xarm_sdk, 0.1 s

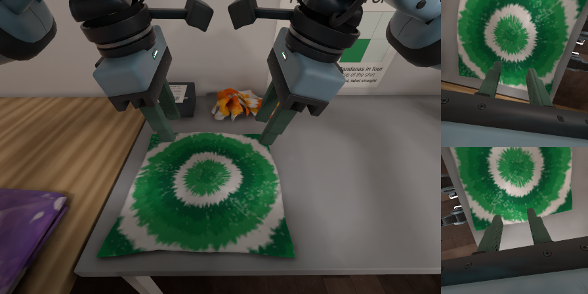R 495 -71 181, 13 24 -96, 99 -1 13, 40. L 501 80 182, 13 -18 -97, -99 2 -14, 40. Base. Head 0 42. Camera 243 0 363, 74 0 -67, 0 -100 0
right.set_servo_cartesian([495.4, -71.1, 180.8, 172.1, -13.9, 91.5])
right.set_gripper_position(308)
left.set_servo_cartesian([500.8, 80.4, 181.6, -172.1, -10.2, -92.3])
left.set_gripper_position(307)
base.move(0.0, 0.0, 0.0)
head.move(-0.1, 42.0)

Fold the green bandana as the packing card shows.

right.set_servo_cartesian([495.5, -72.0, 180.7, 172.1, -14.0, 91.5])
right.set_gripper_position(313)
left.set_servo_cartesian([500.6, 79.9, 181.7, -172.0, -10.1, -92.3])
base.move(0.1, 10.7, -0.1)
head.move(-0.2, 42.0)
